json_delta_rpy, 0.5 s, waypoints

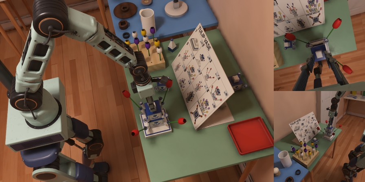R 460 0 145, 9 0 -100, 1 -100 0, 41. Base. Camera 407 -663 1212, 0 57 -82, 97 -19 -13

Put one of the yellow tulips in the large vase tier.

{"arm": {"position": {"x": -6.0, "y": 72.6, "z": 50.0}, "rotation": {"roll": 0.1, "pitch": 1.3, "yaw": 4.9}, "grip": 0.27}, "base": {"forward": 0.4, "left": 0.1, "turn_left": 0.0}}
